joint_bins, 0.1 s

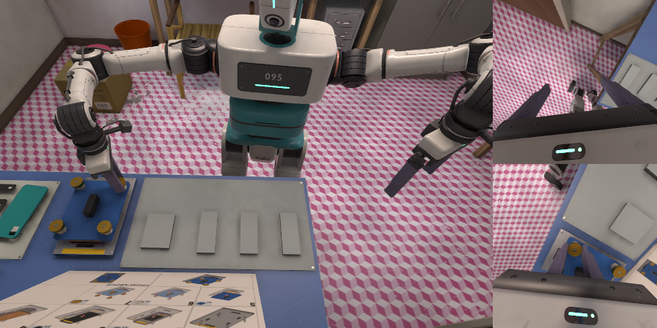R joints 82 77 -72 104 91 -101 -89, 410 -421 72, 0 0 -100, 90 44 0, 34. L joints 146 62 -125 102 -63 101 -110, 398 353 217, 0 0 -100, 58 -81 0, 128. Torso joints 390. Base. Camera 797 -23 743, -60 -4 -80, -10 99 3

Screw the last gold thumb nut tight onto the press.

126 128 130 128 128 128 171 55 128 128 128 128 128 128 128 255 128 128 128 128
